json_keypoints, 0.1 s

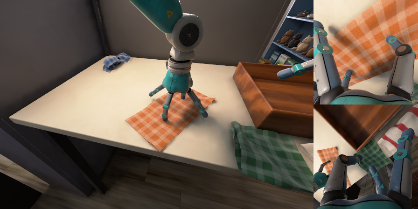R 401 -237 171, 28 0 -96, -96 2 -28, 26, tips 0 -20 123, 90 0 114, 0 20 123, -96 0 109. L 471 39 12, -1 -1 -100, 94 -33 0, 111, tips 0 63 123, 96 0 109, 0 -62 124, -96 0 108. Base. Head 14 40. Camera 158 21 280, 74 19 -65, 25 -97 0
{"right": {"points": [367.8, -237.1, 286.7, 423.1, -237.2, 177.7, 378.6, -236.5, 164.9], "thumb": [0.0, -19.7, 122.9], "index": [89.9, 0.0, 113.9], "middle": [0.0, 20.0, 123.0], "ring": [-95.9, 0.0, 108.9]}, "left": {"points": [472.4, 40.1, 132.3, 533.3, 16.8, 12.0, 409.3, 60.4, 12.5], "thumb": [0.0, 63.1, 122.9], "index": [96.1, 0.0, 108.7], "middle": [0.0, -61.7, 123.6], "ring": [-96.0, 0.0, 108.5]}, "base": [0.0, 0.0, 0.000], "head": [0.248, 0.701]}

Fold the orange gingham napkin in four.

{"right": {"points": [368.1, -237.2, 286.5, 423.3, -237.3, 177.5, 379.0, -236.6, 164.8], "thumb": [0.0, -19.5, 122.9], "index": [93.3, 0.0, 110.7], "middle": [0.0, 20.1, 123.0], "ring": [-95.6, 0.0, 109.2]}, "left": {"points": [466.8, 32.4, 130.8, 529.1, 16.3, 10.5, 402.6, 45.2, 11.2], "thumb": [0.0, 62.8, 123.0], "index": [95.8, 0.0, 108.7], "middle": [0.0, -60.4, 123.7], "ring": [-95.6, 0.0, 108.9]}, "head": [0.248, 0.699]}
